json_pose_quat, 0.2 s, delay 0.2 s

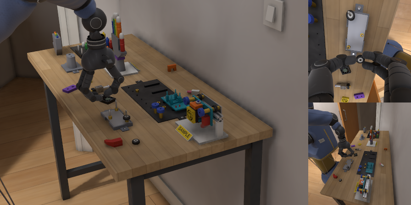R 573 -121 65, 0 1 -100, -95 -30 0, 14, tips 0 -19 158, 15 16 160, -15 17 160. Base. Camera 449 -1667 759, 17 89 -42, 98 -21 -5
{"arm": {"position": [0.573, -0.121, 0.065], "rotation": [0.005, -0.807, 0.591, 0.003], "gripper": 0.014, "thumb": [0.000, -0.019, 0.158], "index": [0.015, 0.016, 0.160], "middle": [-0.015, 0.017, 0.160]}, "base": [0.000, 0.000, 0.000]}

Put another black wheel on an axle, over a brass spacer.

{"arm": {"position": [0.588, -0.175, 0.058], "rotation": [0.001, -0.806, 0.591, -0.001], "gripper": 0.011, "thumb": [0.000, -0.018, 0.157], "index": [0.015, 0.015, 0.159], "middle": [-0.015, 0.016, 0.160]}}
